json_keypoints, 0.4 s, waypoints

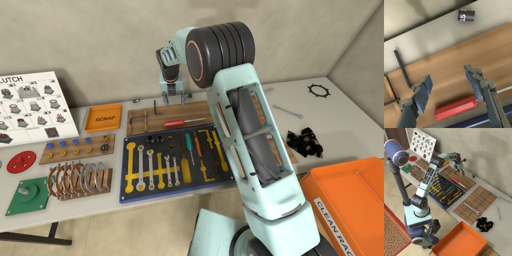R 555 422 91, 22 8 -97, 34 -94 0, 65. Base. Camera -9 157 679, 58 18 -80, 30 -96 0
{"arm": {"points": [528.0, 411.9, 207.9, 540.2, 461.6, 91.3, 569.6, 381.6, 91.5]}, "base": [0.0, 0.0, 0.000]}

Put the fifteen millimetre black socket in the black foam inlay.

{"arm": {"points": [635.4, 397.2, 197.5, 676.6, 439.6, 84.7, 676.4, 354.4, 84.8]}}
